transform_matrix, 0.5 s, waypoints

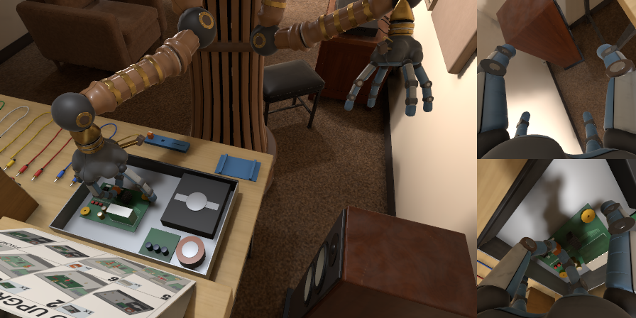R 683 -282 62, 2 -1 -100, 97 -25 3, 10, tips 0 -14 178, 115 0 177, -1 15 178, -116 0 177. L 502 489 229, 58 -1 -82, 0 -100 0, 195, tips 0 110 179, 110 0 179, 0 -110 179, -110 0 179. Base. Camera 1125 76 753, -63 -1 -78, -2 100 0
right matrix: 0.249 0.968 0.024 0.683 0.968 -0.249 -0.011 -0.282 -0.005 0.026 -1.000 0.062; gripper: 0.010; thumb: 0.000 -0.014 0.178; index: 0.115 0.000 0.177; middle: -0.001 0.015 0.178; ring: -0.116 0.000 0.177
left matrix: 0.818 -0.005 0.576 0.502 -0.002 -1.000 -0.005 0.489 0.576 0.003 -0.818 0.229; gripper: 0.195; thumb: 0.000 0.110 0.179; index: 0.110 0.000 0.179; middle: 0.000 -0.110 0.179; ring: -0.110 0.000 0.179
base: 0.000 0.000 0.000

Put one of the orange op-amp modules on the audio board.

right matrix: 0.249 0.968 0.023 0.683 0.968 -0.249 -0.011 -0.282 -0.005 0.026 -1.000 0.062; gripper: 0.019; thumb: 0.000 -0.019 0.178; index: 0.117 0.000 0.176; middle: -0.001 0.020 0.178; ring: -0.118 0.000 0.176
left matrix: 0.822 -0.004 0.570 0.502 0.001 -1.000 -0.008 0.489 0.570 0.007 -0.822 0.228
base: 0.000 -0.001 0.000
